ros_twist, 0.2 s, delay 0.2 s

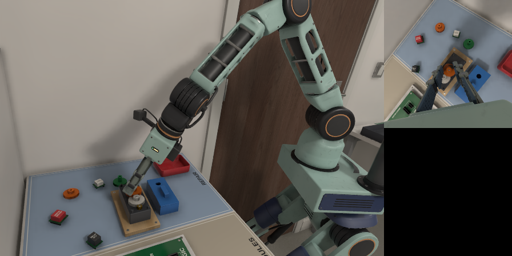R 601 135 87, 42 -11 -90, -26 -97 0, 32. Camera 539 701 504, -12 -91 -40, -99 8 11

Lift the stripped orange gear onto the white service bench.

twist: {linear: {x: 0.000, y: 0.002, z: 0.002}, angular: {x: 0.00, y: 0.04, z: 0.00}}
gripper: {position: 0.000}
